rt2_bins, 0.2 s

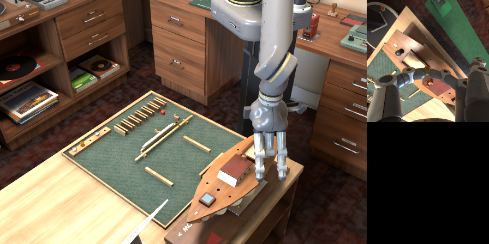R 330 530 1017, 0 -1 -100, 40 92 -1, 5, tips 0 -17 158, 30 110 169, 0 12 160, -30 106 171. Base. Camera 888 1158 1806, -34 -69 -64, -89 46 -2

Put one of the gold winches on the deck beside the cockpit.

0 125 137 113 128 129 123 255 128 128 128 128 128 128 128 128 128 128 128 128 128 128 128
